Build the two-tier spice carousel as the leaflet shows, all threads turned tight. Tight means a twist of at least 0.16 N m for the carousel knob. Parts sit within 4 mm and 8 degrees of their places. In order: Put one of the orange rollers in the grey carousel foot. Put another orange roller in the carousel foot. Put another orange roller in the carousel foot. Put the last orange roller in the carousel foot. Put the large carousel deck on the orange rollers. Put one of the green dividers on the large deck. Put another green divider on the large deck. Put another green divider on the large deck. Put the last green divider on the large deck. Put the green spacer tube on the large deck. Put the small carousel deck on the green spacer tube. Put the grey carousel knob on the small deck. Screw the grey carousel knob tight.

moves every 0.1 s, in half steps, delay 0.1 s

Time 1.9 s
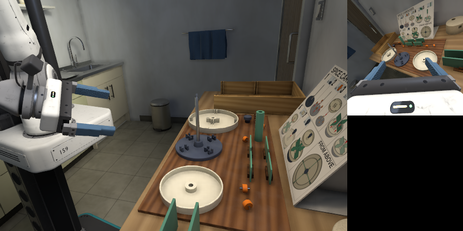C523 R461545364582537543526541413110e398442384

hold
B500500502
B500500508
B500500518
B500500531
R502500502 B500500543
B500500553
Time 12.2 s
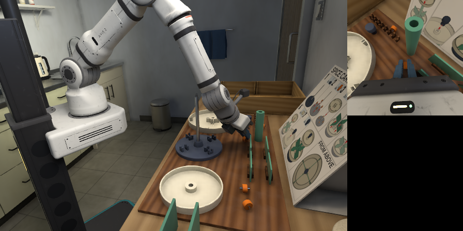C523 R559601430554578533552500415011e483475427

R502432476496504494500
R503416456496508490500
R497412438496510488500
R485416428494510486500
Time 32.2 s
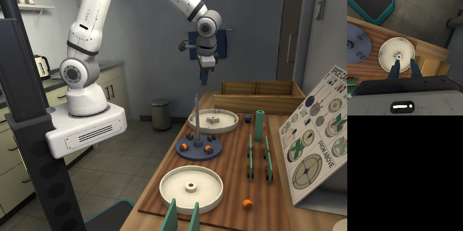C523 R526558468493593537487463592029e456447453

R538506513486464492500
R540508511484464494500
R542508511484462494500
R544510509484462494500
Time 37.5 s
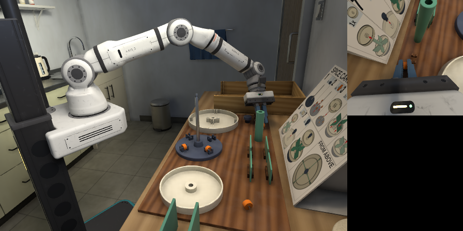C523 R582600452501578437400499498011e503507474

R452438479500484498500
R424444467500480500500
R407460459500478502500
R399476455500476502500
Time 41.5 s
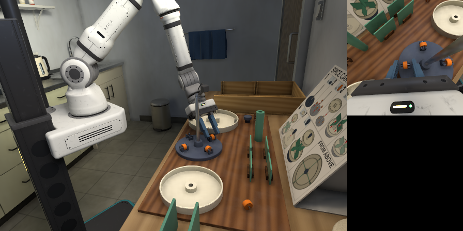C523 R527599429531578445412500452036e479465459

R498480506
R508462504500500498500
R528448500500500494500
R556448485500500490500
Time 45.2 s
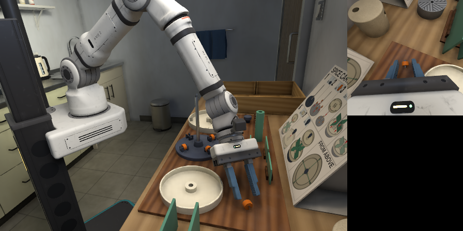C523 R536601351514575435402500479036e481479415

R502524492
hold
R500504500
hold
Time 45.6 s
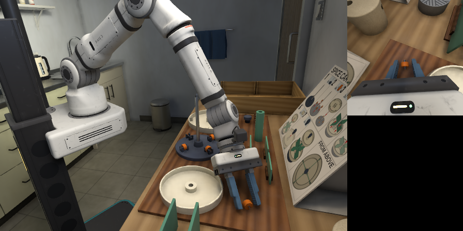C523 R536605349514575435402500479036e483484413

hold
R500500500500500500464
hold
hold
hold
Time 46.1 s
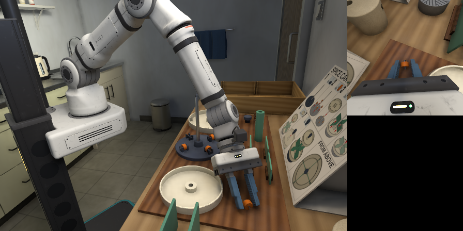C523 R536605349514575435402500479022e483484413

hold
hold
R500490500
R500476500
R482462504500502502500
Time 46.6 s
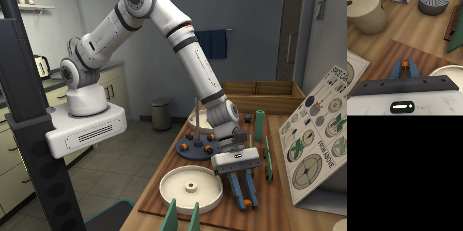C523 R536604349514575435402500479021e482483414

R448454511502504504500
R416456521504504508500
R394464533508504510500
R387476544508506512500
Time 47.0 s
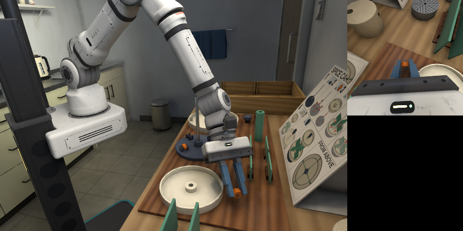C523 R525596352510576436402497481021e474471416

R389482557508506512500
R397486567506506510500
R405488577504506508500
R417488589502504508500
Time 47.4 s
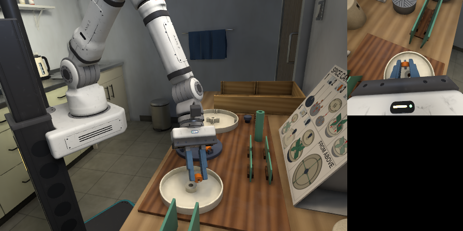C523 R506592362504579439402492484021e467463420

R429490599
R445490607500496504500
R462492614500490504500
R482494618498484502500
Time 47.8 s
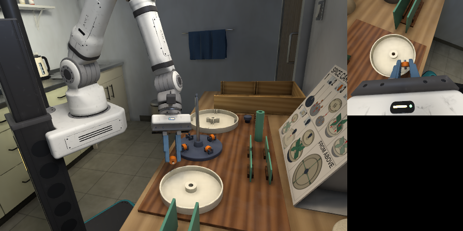C523 R490590384501580439402488483021e462454433

R500496620498480498500
R518498620498476494500
R532500618498474492500
R546504617498474490500
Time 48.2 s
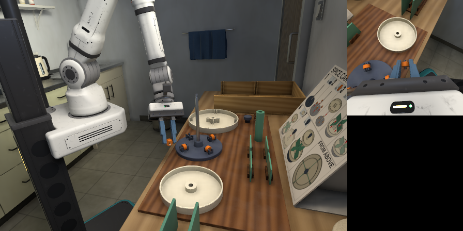C523 R491589407511578439405489470021e464452449

R559508611498474488500
R561512599498478486500
R557518579500484488500
R545520557502488490500
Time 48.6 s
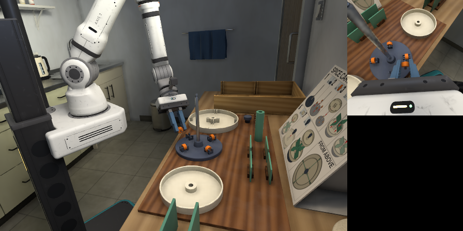C523 R501590428527575440411496455021e468455463

R530520534
R516516518
R508510508
R504506502
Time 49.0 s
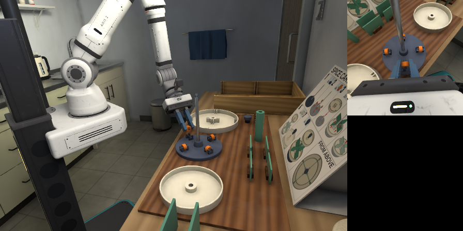C523 R506594434531575442412499452021e471458466

hold
hold
hold
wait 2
R500506502498500498500
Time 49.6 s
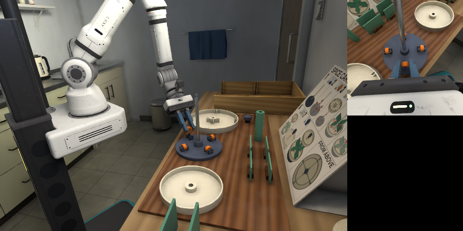C523 R507594434531575442412499452021e472459466

R500512502
R500516502498500498500
R500516500
R500520500
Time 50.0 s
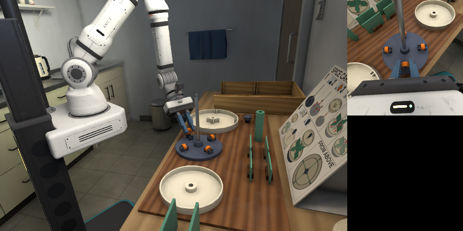C523 R507597435532574441412500452021e474461467

R500522500
R500520500
R500514498
R500508500
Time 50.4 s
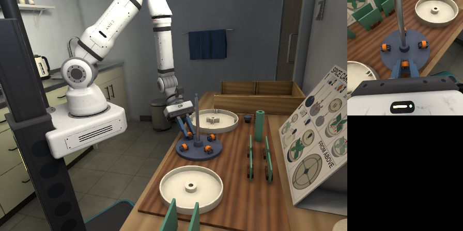C523 R507601435532574441412500452021e479465468

hold
R500502500
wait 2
R500502500500500500540
R500502500500500500540
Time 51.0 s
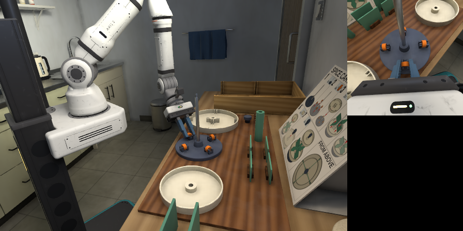C523 R507601435532574441412500452021e479465468

R500502500500500500540
R500500500500500500540
R500498500500500500534
hold
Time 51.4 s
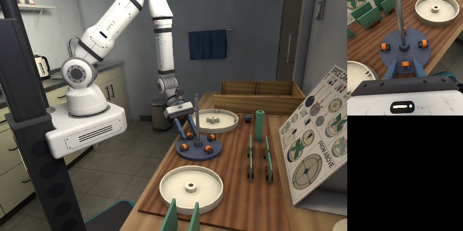C523 R507602435532574441412500452052e479465468

hold
hold
hold
hold
R498492502
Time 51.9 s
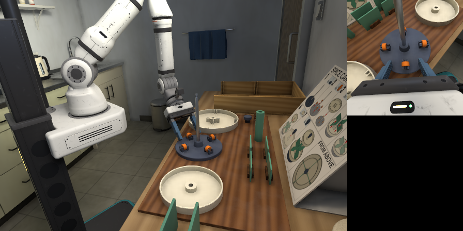C523 R507602435532574441412500452072e479465468

R496480506
R500460514500494500500
R510440528500484500500
R527438544500474500500
